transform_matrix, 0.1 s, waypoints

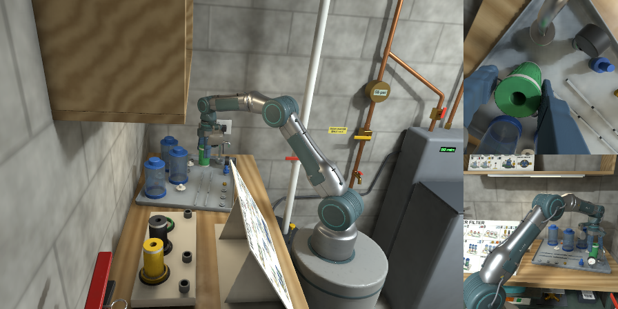R 672 -203 71, 0 0 -100, -77 64 0, 64. Base. Camera 51 1014 720, 34 -84 -42, -91 -40 7
matrix: -0.638 -0.770 0.001 0.672 -0.770 0.638 -0.004 -0.203 0.002 -0.003 -1.000 0.071; gripper: 0.064
base: 0.000 0.000 0.000

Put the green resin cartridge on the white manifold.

matrix: -0.637 -0.771 0.001 0.673 -0.771 0.637 0.000 -0.203 0.000 0.000 -1.000 0.071
base: 0.001 0.001 -0.001
